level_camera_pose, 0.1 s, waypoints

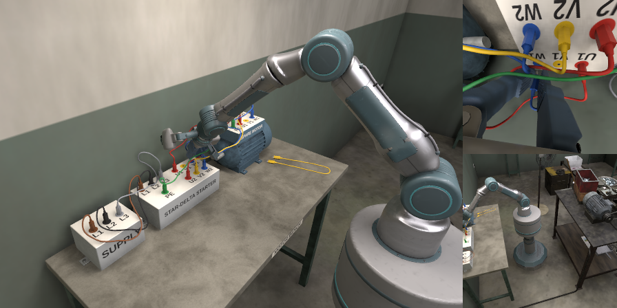R -124 600 988, -35 79 50, -85 -5 -52, 11. Base. Camera 731, 2 52 86, 100 -4 0
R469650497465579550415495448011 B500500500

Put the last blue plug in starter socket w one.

R469652497465579550415495448000
